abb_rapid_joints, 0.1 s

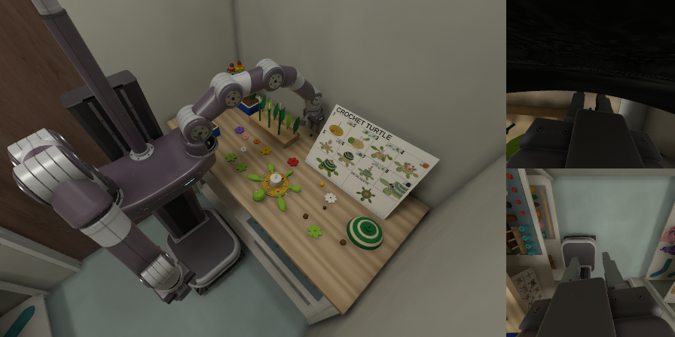R joints -10 13 47 90 0 30 0, 414 -124 122, 1 0 -100, 18 -98 0, 44. L joints 78 58 17 58 -4 31 12, 177 758 70, 2 27 -96, 100 -7 0, 24. Torso joints 755. Base. Camera 668 -26 876, -49 37 -79, 65 76 -4
T_ROB_R: MoveAbsJ [-10.0,13.1,46.7,89.9,0.2,29.6,-0.4], vmax, fine, tool0;
T_ROB_R: g_MoveTo 43.6;
T_ROB_L: MoveAbsJ [77.7,58.2,17.4,57.8,-4.0,30.7,11.5], vmax, fine, tool0;
T_ROB_L: g_MoveTo 24.1;
Set_torso [754.8];
Set_base [0.0,0.0,0.0];

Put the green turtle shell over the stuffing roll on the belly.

T_ROB_R: MoveAbsJ [-10.1,13.1,46.7,89.9,0.2,29.6,-0.3], vmax, fine, tool0;
T_ROB_L: MoveAbsJ [77.9,59.3,17.3,57.0,-4.0,30.1,11.3], vmax, fine, tool0;
